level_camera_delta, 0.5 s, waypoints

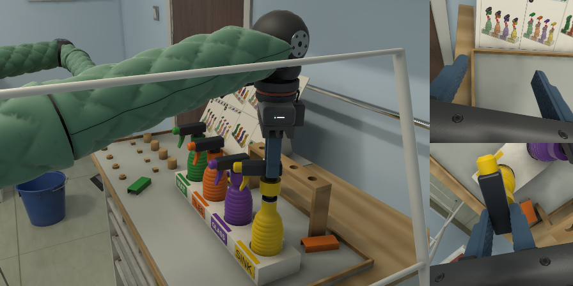R 95 286 593, 0 100 0, 3 0 100, 21. L -190 386 1252, 89 40 21, 24 -1 -97, 78. Base. Camera 498, 0 38 93, 100 0 0

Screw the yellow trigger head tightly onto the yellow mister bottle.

R499506499500500500479 L500500499500500500500 B500500500
